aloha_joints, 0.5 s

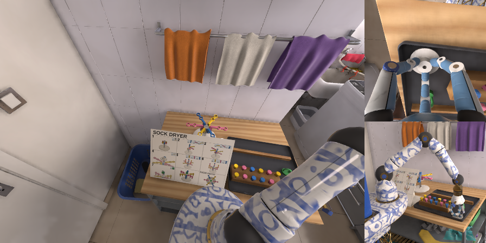R joints 46 49 -18 102 25 33 -144, 297 -405 25, 0 0 -100, 43 90 0, 24, tips 0 -21 146, 16 10 146, -17 10 145. Torso joints 594. Base. Camera 18 164 797, 66 11 -74, 17 -99 0
[0.808, 0.851, -0.307, 1.783, 0.437, 0.571, -2.517, 0.17, 0.000, -0.021, 0.146, 0.016, 0.010, 0.146, -0.017, 0.010, 0.145, 0.594, 0.000, 0.000, 0.000]

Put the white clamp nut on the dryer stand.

[0.780, 0.747, -0.343, 1.797, 0.385, 0.660, -2.484, 0.07, 0.000, -0.005, 0.139, -0.002, -0.001, 0.135, 0.001, 0.000, 0.135, 0.594, 0.000, 0.000, 0.000]
